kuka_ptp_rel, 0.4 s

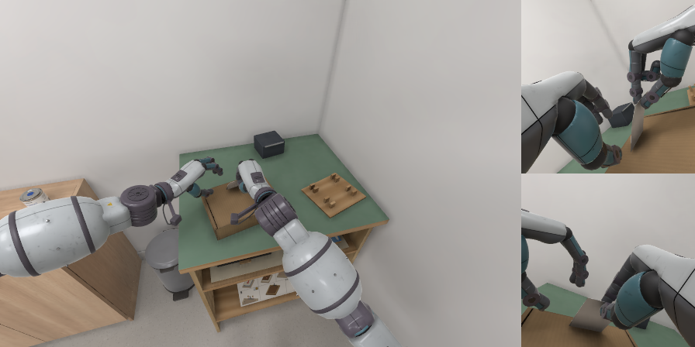R joints 22 14 -32 115 -12 -44 41, 686 36 1019, 62 31 -72, 74 8 67, 0, tips 21 48 152, 25 64 154, 8 56 79. L joints 60 59 -77 110 -30 -15 102, 693 130 1006, 50 -44 -74, -64 39 -66, 50, tips 21 -22 153, 30 -93 155, 6 -93 155. Torso joints 560. Base. Head -3 42. Camera 124 -5 1547, 74 -4 -67, -5 -100 0

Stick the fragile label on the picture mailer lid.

R: PTP_REL {A1 -4.11, A2 0.88, A3 0.75, A4 0.67, A5 -1.72, A6 3.10, A7 0.64}
L: PTP_REL {A1 1.76, A2 -2.54, A3 -1.59, A4 -1.78, A5 1.61, A6 -0.87, A7 -1.31}
L: GRIP(49.8)
